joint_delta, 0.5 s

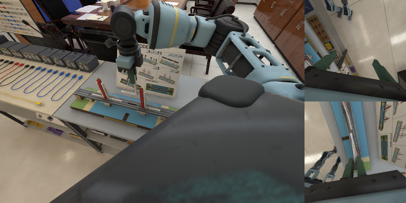R joints 108 45 -83 103 93 -98 -157, 476 -220 1066, -1 0 -100, 58 -81 0, 11. L joints 126 65 -81 121 -68 108 -119, 358 303 1180, 0 0 -100, 0 100 0, 110. Torso joints 479. Base. Head -38 51. Camera 123 -47 1394, 50 -39 -78, -61 -79 0

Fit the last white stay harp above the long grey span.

R447509457512446572500489 L501500501500501501500500 B500500500
